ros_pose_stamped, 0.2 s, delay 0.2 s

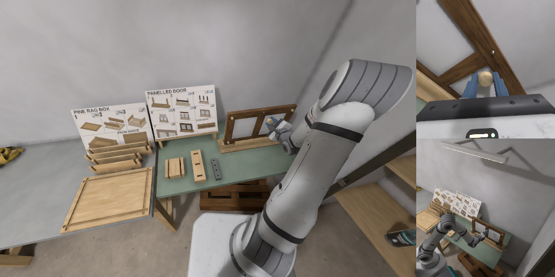R 625 -162 257, 97 14 -21, 25 -45 86, 30. Base. Camera 3 155 766, 68 4 -73, 6 -100 0
pose: {position: {x: 0.6245, y: -0.1616, z: 0.2568}, orientation: {x: 0.637, y: 0.445, z: 0.564, w: 0.281}}
gripper: {position: 0.0303}
base: {forward: 0.0000, left: 0.0000, turn_left: 0.000}

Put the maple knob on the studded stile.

pose: {position: {x: 0.6293, y: -0.1374, z: 0.2844}, orientation: {x: 0.572, y: 0.430, z: 0.643, w: 0.274}}
gripper: {position: 0.0000}
